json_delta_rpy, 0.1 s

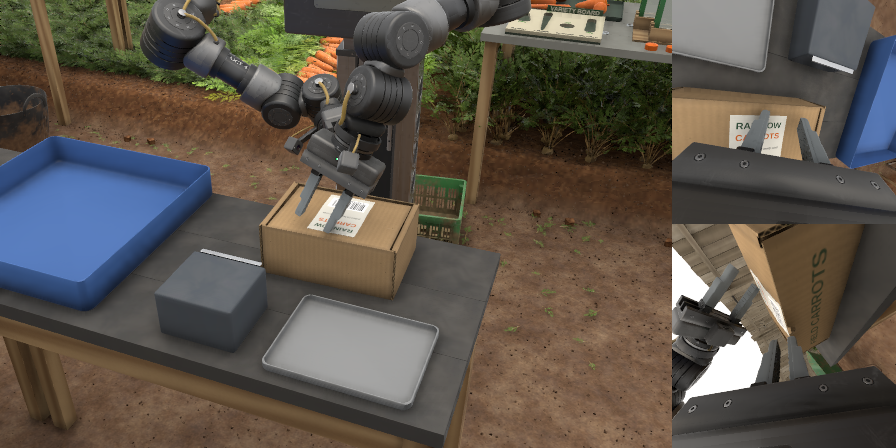R 569 86 108, 82 49 -28, -34 4 -94, 12. L 712 54 113, 16 -39 -91, -16 -92 36, 40. Base. Camera 1560 291 671, -81 -20 -55, -24 97 1

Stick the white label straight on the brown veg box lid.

{"right": {"position": {"x": -0.9, "y": 1.5, "z": -11.8}, "rotation": {"roll": 1.0, "pitch": 0.9, "yaw": 1.8}}, "left": {"grip": 0.37}}
